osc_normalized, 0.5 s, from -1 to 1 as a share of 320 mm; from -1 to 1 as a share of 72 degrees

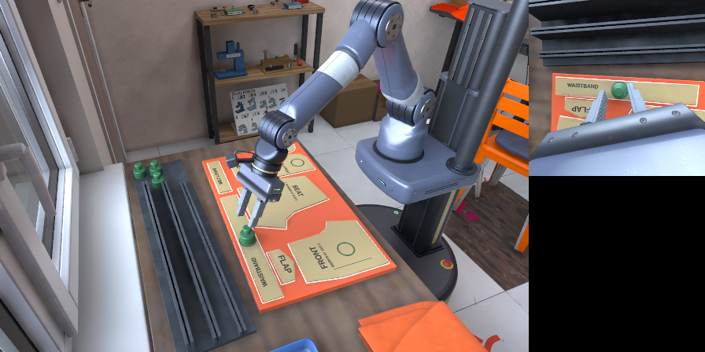R 653 188 834, 39 12 -91, 30 -95 0, 38. Base. Camera 846 807 1450, -29 -74 -61, -93 36 0

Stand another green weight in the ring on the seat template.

[0.030, -0.083, 0.056, -0.005, -0.011, -0.050, 0.31, 0.000, 0.000, 0.000]
